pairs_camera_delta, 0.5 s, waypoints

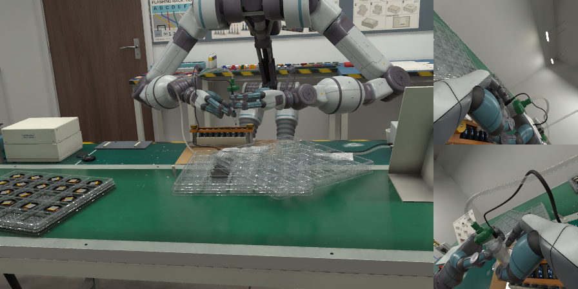R 56 -115 1554, 92 39 -7, -18 26 -95, 32, tips 21 21 153, 22 94 155, 9 54 93. L 68 -159 1540, -98 0 19, 18 -28 94, 38, tips 21 -29 153, 30 -87 155, 6 -86 154. Base. Camera 441, -6 -96 -27

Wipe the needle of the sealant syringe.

R: position x=+0 y=+0 z=+0 rotation rx=-0.1 ry=+0.1 rz=-0.5 grip=-3 thumb thumb_x=+0 thumb_y=+3 thumb_z=+0 index index_x=+0 index_y=-3 index_z=+0 middle middle_x=+0 middle_y=+0 middle_z=+0 | L: position x=+0 y=+3 z=+1 grip=-15 thumb thumb_x=+2 thumb_y=-23 thumb_z=-6 index index_x=-1 index_y=+15 index_z=-4 middle middle_x=+1 middle_y=+8 middle_z=-2
